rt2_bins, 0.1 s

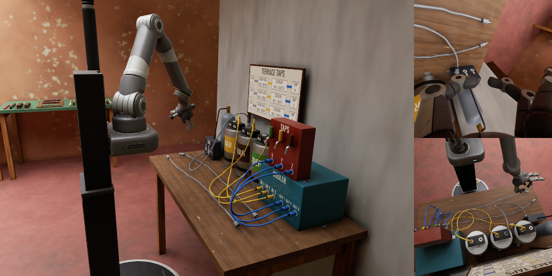R 468 428 262, 26 56 -79, -23 83 51, 19, tips 0 -22 158, 30 125 157, 0 20 160, -30 125 156. Base. Camera -150 -1258 696, 40 87 -28, 91 -41 2

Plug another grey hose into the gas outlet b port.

0 122 137 118 122 126 149 224 128 128 128 128 128 128 128 128 128 128 128 128 128 128 128
